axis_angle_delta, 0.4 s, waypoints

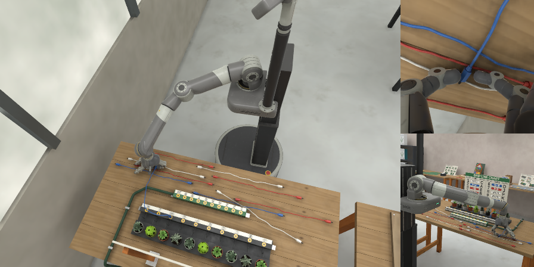R 571 501 10, 1 0 -100, 97 25 1, 21, tips 0 -23 158, 30 125 157, 0 21 160, -30 126 156. Base. Camera -3 1033 1547, 19 -47 -86, -97 -23 -9

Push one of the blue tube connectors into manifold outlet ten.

position: 0.0 0.0 0.0; rotation: 0.18 0.95 -0.25 0.8; gripper: 0.6; thumb: 0.0 0.6 0.0; index: 0.0 -0.1 0.0; middle: 0.0 -0.8 0.0; ring: 0.0 -0.1 0.1
base: 0.0 0.0 0.0
